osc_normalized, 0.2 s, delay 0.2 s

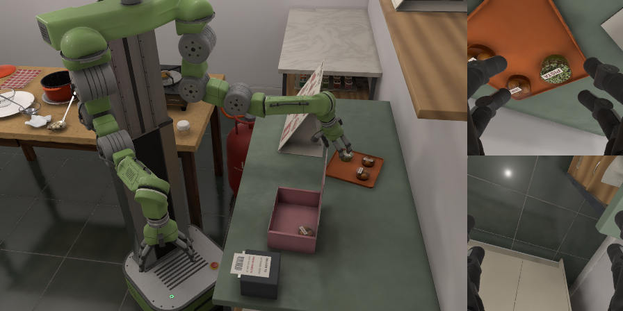R 481 -266 128, 5 -2 -100, 50 87 1, 126, tips 19 -74 146, 18 74 147, -18 74 146, -18 -74 147. L 463 559 100, 10 38 -92, -97 26 0, 71, tips 19 44 146, 18 -44 146, -18 -44 147, -18 44 147. Base. Camera 1226 -607 1098, -61 51 -61, 66 75 -4

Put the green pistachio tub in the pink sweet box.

[0.002, 0.005, 0.001, 0.000, 0.000, 0.000, -1.00, 0.000, 0.000, 0.000, 0.000, 0.000, 0.000, 0.000, 0.000, 0.000, 0.000, 0.000, 0.000, -0.001, 0.147, -0.104, 0.000, 0.000, 0.000, -0.14, 0.000, 0.000, 0.000, 0.000, 0.000, 0.000, 0.000, 0.000, 0.000, 0.000, 0.000, 0.000, 0.000, 0.000, 0.000]
